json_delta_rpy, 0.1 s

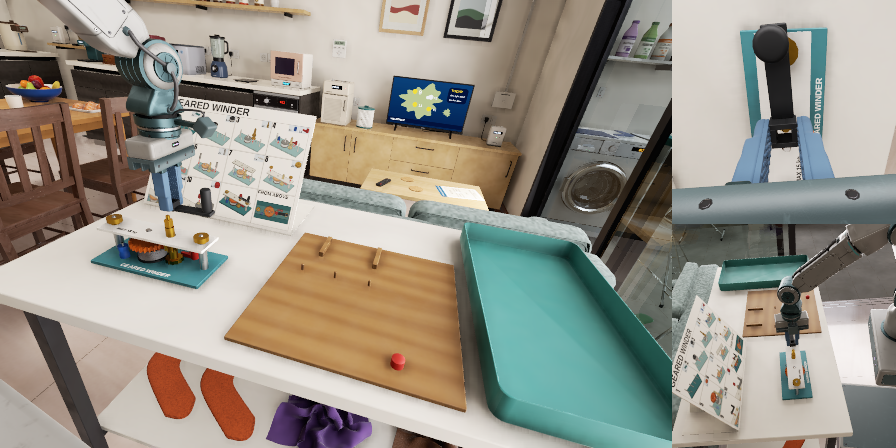R 479 151 142, 0 0 -100, -97 -25 0, 20. Camera 100 -329 406, 82 33 -46, 42 -90 10

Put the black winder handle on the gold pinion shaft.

{"arm": {"position": {"x": -0.6, "y": 2.7, "z": -2.7}, "rotation": {"roll": 0.0, "pitch": 0.0, "yaw": -0.3}, "grip": 0.09}}
